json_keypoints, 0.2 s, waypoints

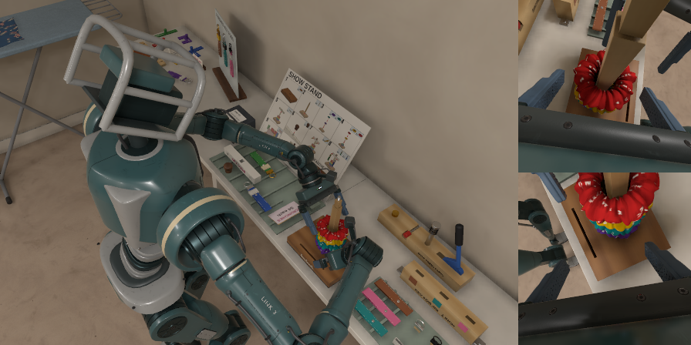R 403 -295 877, 13 50 -86, 97 -26 -1, 110. L 455 -204 912, 0 -71 -71, -100 1 -1, 110. Base. Camera -159 -713 1932, 40 56 -72, 81 -58 -1
{"right": {"points": [388.0, -354.6, 979.6, 340.2, -278.1, 877.2, 465.8, -311.5, 876.1]}, "left": {"points": [455.4, -119.6, 997.1, 390.4, -203.9, 911.7, 520.4, -204.9, 912.6]}, "base": [0.0, 0.0, 0.000]}

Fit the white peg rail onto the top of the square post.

{"right": {"points": [344.5, -326.1, 983.5, 294.1, -251.0, 881.3, 420.0, -283.3, 878.2]}, "left": {"points": [456.1, -76.3, 1008.7, 390.9, -160.9, 923.7, 520.9, -161.4, 923.9]}}
